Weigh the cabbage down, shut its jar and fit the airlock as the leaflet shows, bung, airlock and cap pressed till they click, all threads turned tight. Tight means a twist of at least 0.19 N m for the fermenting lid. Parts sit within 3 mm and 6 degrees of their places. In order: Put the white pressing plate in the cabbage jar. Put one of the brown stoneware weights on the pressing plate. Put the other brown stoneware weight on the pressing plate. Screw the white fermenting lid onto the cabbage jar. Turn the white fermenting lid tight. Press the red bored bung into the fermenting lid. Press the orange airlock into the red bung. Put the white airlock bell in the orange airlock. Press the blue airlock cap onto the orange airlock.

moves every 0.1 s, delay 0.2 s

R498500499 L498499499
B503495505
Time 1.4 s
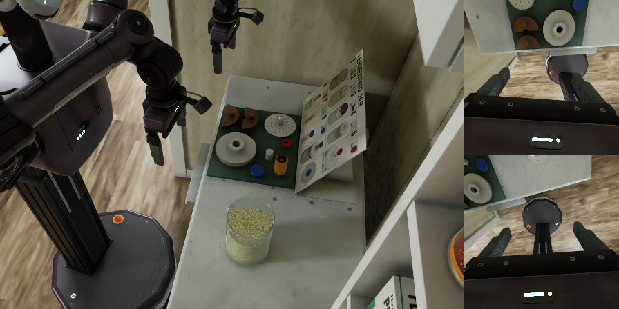C552 R469682397500600500468500405110e415615344 L498696488500600500468500405110e434619529

B509485517
B515475529
R500500494 B516473532
B512480523
hold
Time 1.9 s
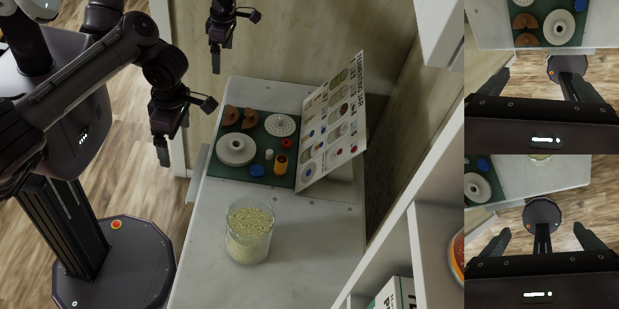C552 R472682395500600500474500403110e421615339 L496696487500600500474500403110e431619525

hold
hold
hold
hold
hold
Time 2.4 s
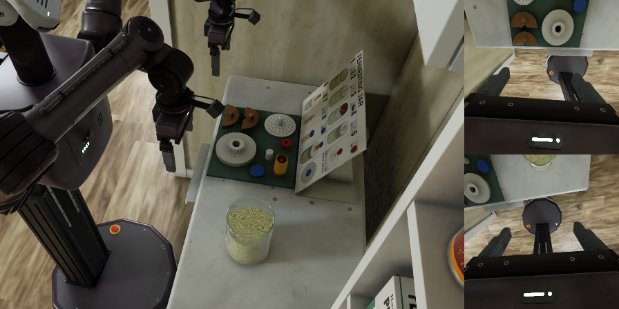C552 R474682394500600500477500403110e426614335 L495696487500600499477500403110e428619522

hold
L499499499
hold
hold
R498498500 L498498500
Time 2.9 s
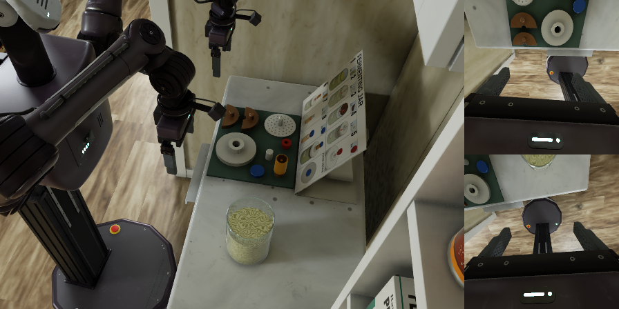C552 R475682392500600500476500403110e426615335 L496696485500600500476500403110e429619521

R499493498e501493500 L499492498e503492498
R499485497e502485500 L499484497e503483498
R499478498e501479501 L499477498e502478498
R498475499e500478503 L498474500e501478498
R498475500e500478503 L498475500e501478498
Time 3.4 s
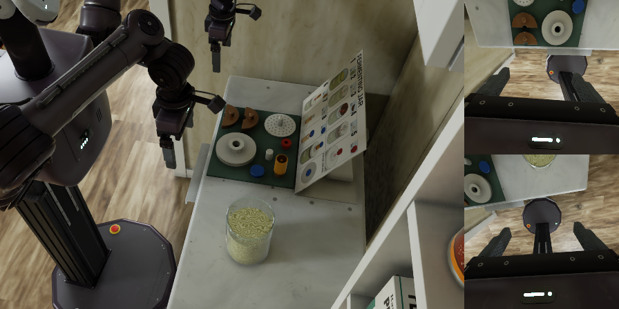C552 R475677392500600500477500403110e426611335 L496691485500600500476500403110e429615521

R498480500e502480501 L498480500e503479499
R499487499e504484498 L499487499e505483501
L499495499
hold
hold
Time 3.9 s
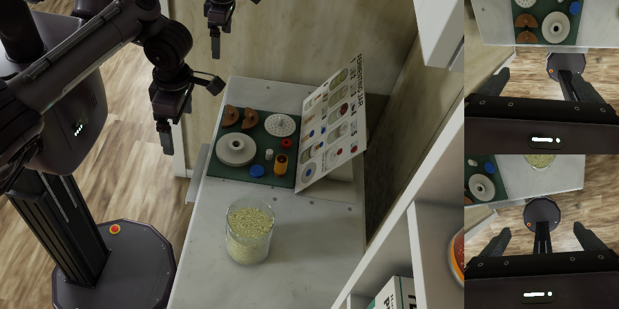C552 R474667393500600500477500403110e426600335 L496681486500600500477500403110e429604521

hold
hold
hold
L499499500
L501499503499498499500
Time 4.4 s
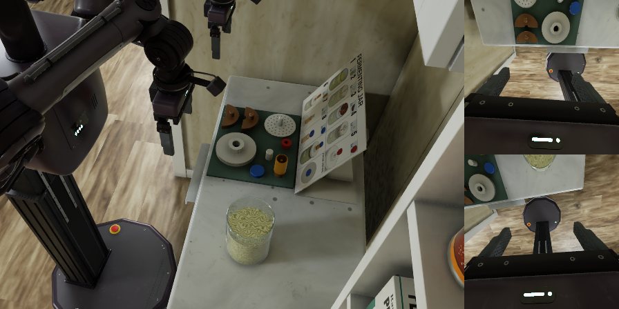C552 R475667393500600500477500403110e426600335 L496681486500600500476500403110e429604522

L502498506497497499500
L502498510496496498500
L503498513495495498500
L504499515494494498500
L505500517493493497500e492512513
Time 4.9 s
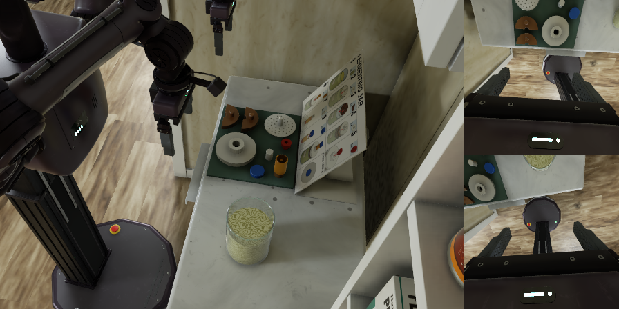C552 R475667393500600500477500403110e426600335 L498680489502600495481496402110e427606524

L505502519491492497500e490515514
L505505521490492497500e491520516
L505509521490492498500e494524517
L505512521490492498500e496527518
L506516519489492498500e498529517
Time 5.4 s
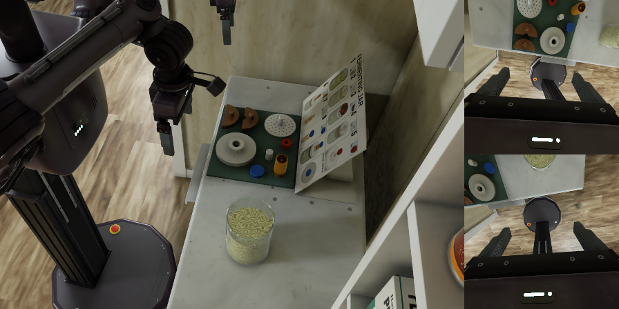C552 R475667393500600500477500403110e426600335 L501682500508597479495479402110e422615533

L506521516488493499500e499531516
L506525512488494500500e503535515
L507529507488495500500e507537513
L509533501489497501500e511537511
L510535495490499502500e517537508
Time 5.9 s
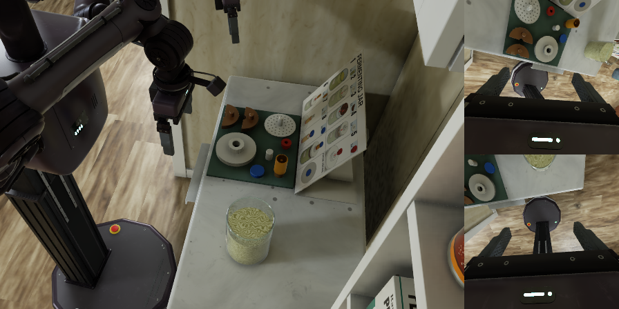C552 R475667393500600500477500403110e426600335 L506694509514590459507458410110e420632542

L510536489491500502500e519536505
L511537483492502502500e523535502
L512535479494504503500e529530498
L513534475496505503500e533526494
L512533473498506503500e532524491
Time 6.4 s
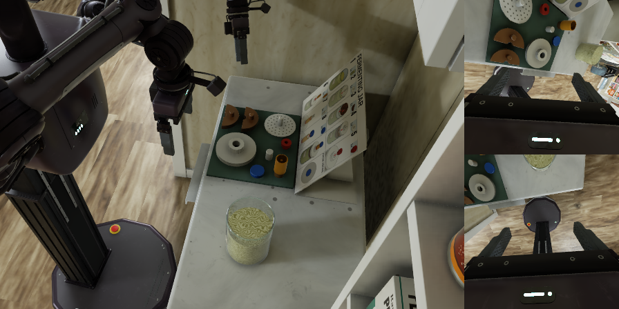C552 R475667393500600500477500403110e426600335 L512714504510581443508442419110e428651546

L512529472500508502500e535521489
L513524473502509501500e536513486
L514519476505509500500e535503484
L514516480507509500500e536498482
L515512485509510499500e536494480
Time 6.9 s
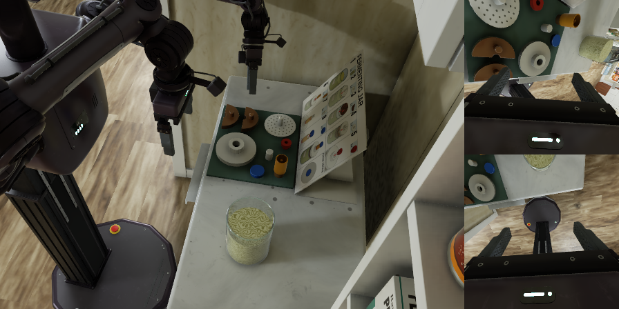C552 R475667393500600500477500403110e426600334 L520731490497581442500442419110e446662540

L515508490510509498500e531490480
L516503495511508498500e529486479
L516501499512508497500e528484477
Re501500502 L517498502513509497500e525483476
L517497505513508497500e522481477
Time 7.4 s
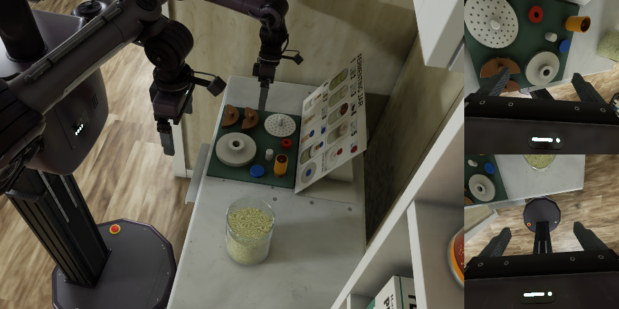C552 R475667393500600500477500403110e426599334 L530736484491590458483457411110e463658530

L517492509513507496500e518483478
L517487511513506495500e515481479
L515487512512505496500e513482480
L514486512511504496500e511483481
L513485511509503496500e508485484
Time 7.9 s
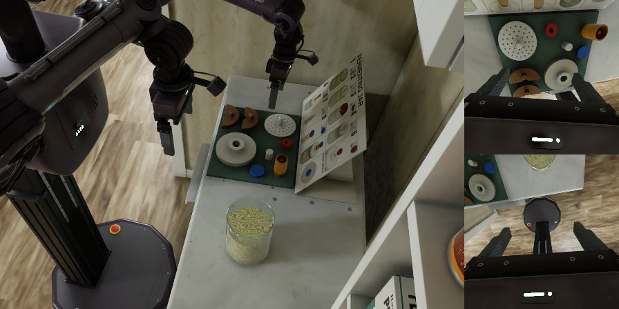C552 R475667393500600500477500403110e426599335 L540732489493598482469481407110e473648519

L511486510508502496500e507489486
L508487509507502497500e506492488
L506490507505501498500e505494490
L503493504503501499500
hold
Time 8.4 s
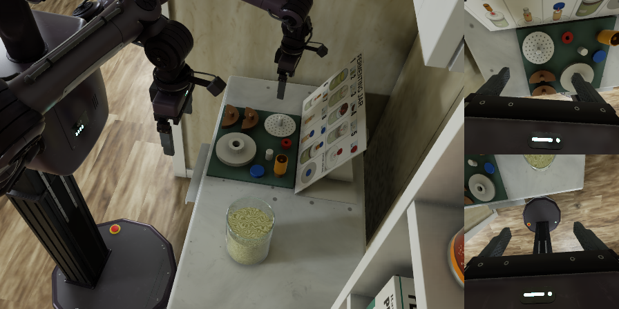C552 R475667393500600500477500403110e426600335 L547725495499600498463498407110e476640512

R498500499
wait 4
L497498498
hold
L497498498
hold
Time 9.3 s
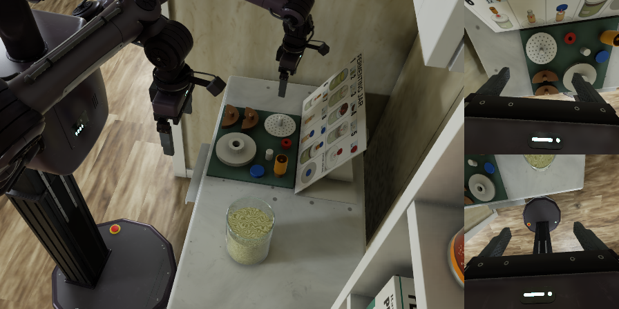C552 R475667393500600500477500403110e426599335 L548724495499600500463499407110e476639511

hold
R499501493 L499502500501500499460
R499504486e493500494 L499507500501500500460
R499507474e484497489 L498514499500500500460
R499509463e478496485 L498521498
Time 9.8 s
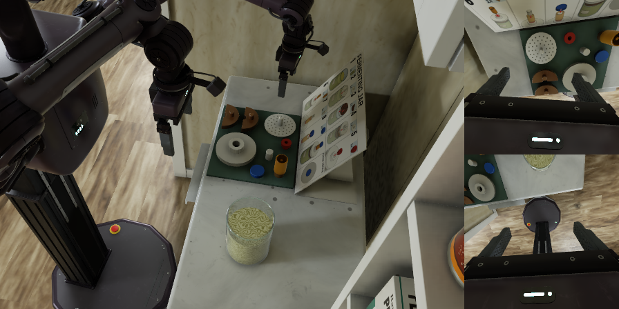C552 R475667392500600500477500403110e425600334 L547725495500600500463500407110e476639512

R499512454e475497483 L497530499
R500514450e479502481 L498536499500500500460
R501514449e485507478 L499539500500500500460
R501514448e488510478 L499539500500500499471e507525495
R500514448e489511480 L499533500e505525497
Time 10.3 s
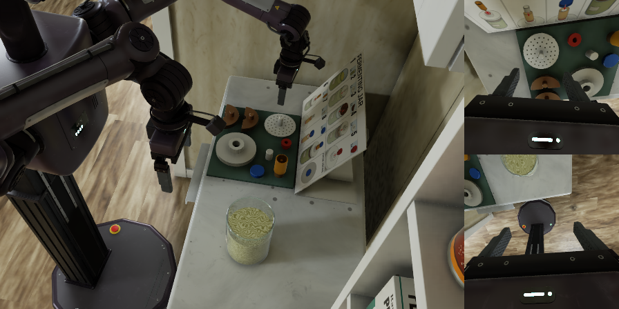C552 R475673371500600500477500403110e413599325 L547739495500600500463500407069e478645511

R500514449e492514479 L498525500e504521496
R499514449 L498515499e503514495
R499515449 L498509499500500500500
R500513453
R500511459 L498500499
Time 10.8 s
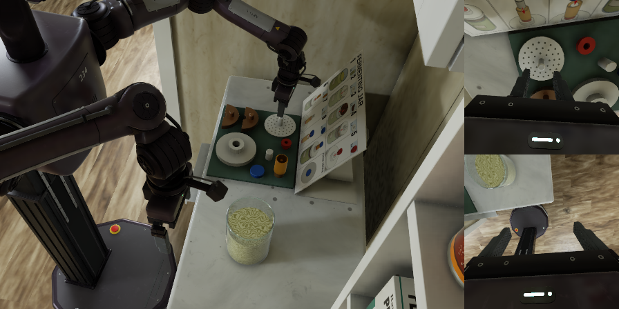C552 R476682343500600501477500403110e406606312 L547755495500600500463500407040e480656510

R500507471
R499504483
R498502493
R499500498
hold
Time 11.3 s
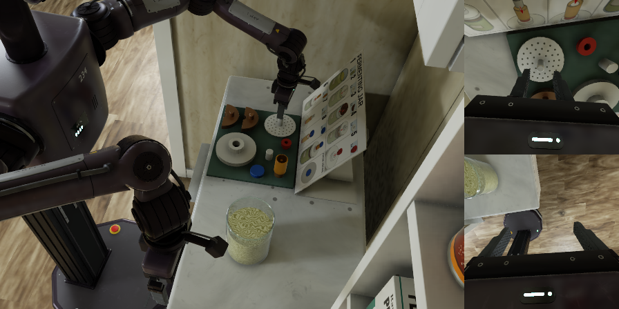C552 R476687324500600500477500403110e403611306 L547756495500600500463500407040e480657510

R499499500
hold
hold
R498499500
R497498500
hold
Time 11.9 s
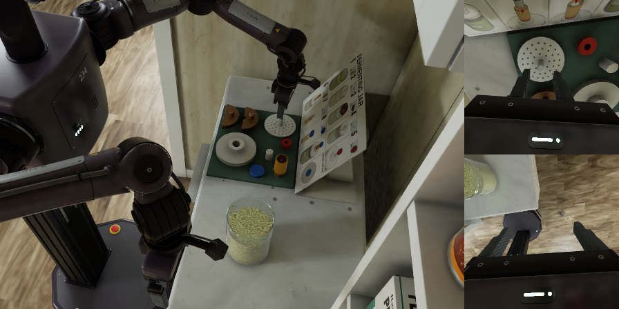C552 R476687324500600500477500403110e403611306 L547756495500600500463500407040e480657510

hold
hold
L499504500
L499511501
L499519501
L499524500
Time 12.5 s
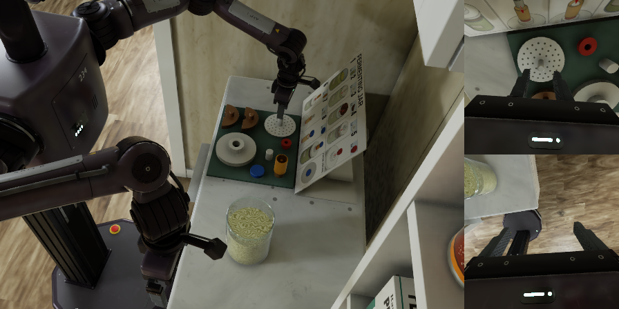C552 R476687324500600500477500403110e403611306 L547757495500600500463500407040e480657510

L499521500
L499514500500500500460
L498506500
hold
hold
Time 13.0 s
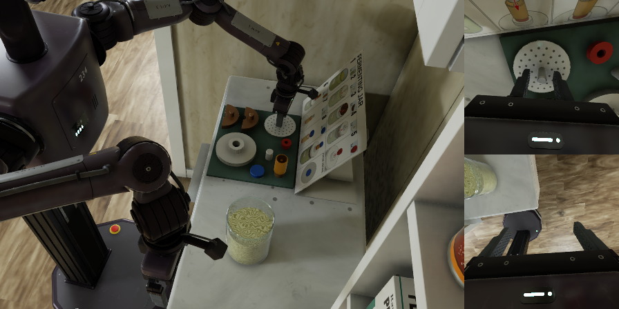C552 R476687324500600500477500403110e403611306 L548768496499600500463500407040e482663506

hold
L499499500
hold
hold
hold
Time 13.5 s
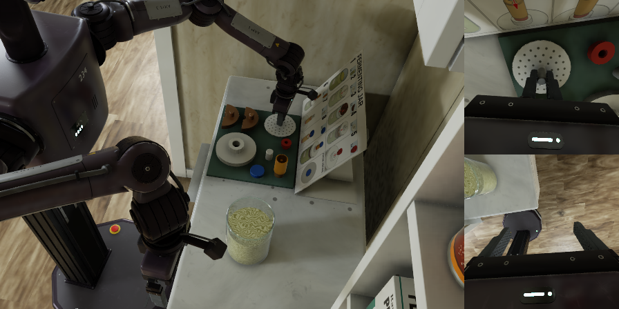C552 R476687324500600500477500403110e403611306 L548768496500600500463500407015e482663506

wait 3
L499499500
hold
hold
L498495500
L498490500
L498481497
L496473493
R498500499 L495465484
L492463474e499479502
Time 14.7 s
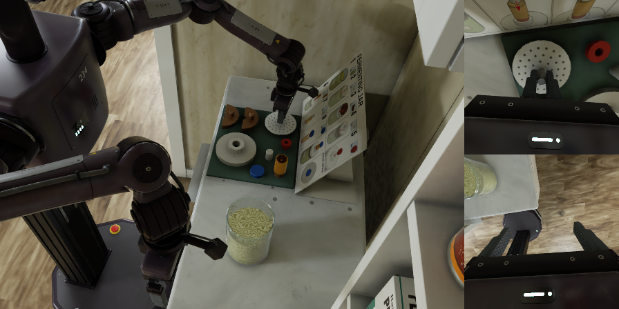C552 R476687324500600500477500403110e403611306 L548764495500600500463500407014e481661508

L488466461
L485469451
L484471445500501500500
L484472443
L484472443e509482477
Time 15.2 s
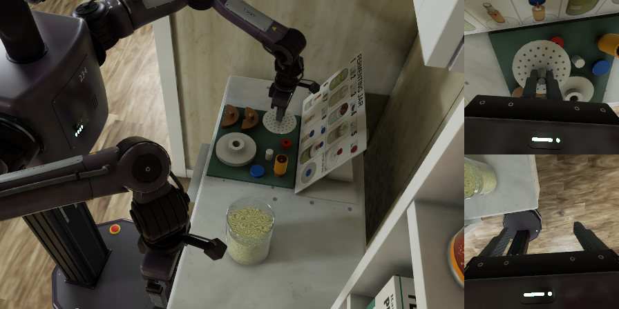C552 R476687324500600500477500403110e403611306 L543746478500600500463500407014e480652509

L484473443500501500500e510476470
L484473443e509476466
L483474443e507476463
L483477443e506479460
L483480442499501501500e506487458
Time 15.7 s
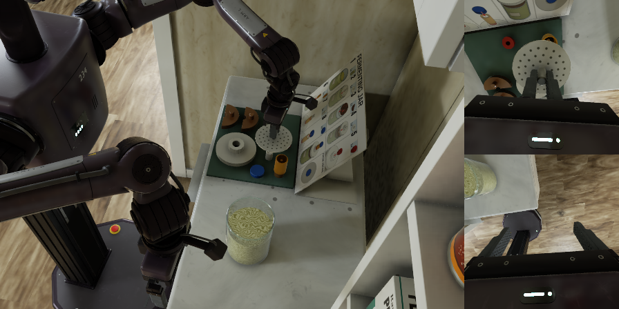C552 R476687323500600500477500403110e403611306 L535732447500600500461501408014e484641497

L483485440e504488454
L483490441500501500500e501490451
L484494446e500497454
L486498452e499502459
L489501462499501500500e499506466
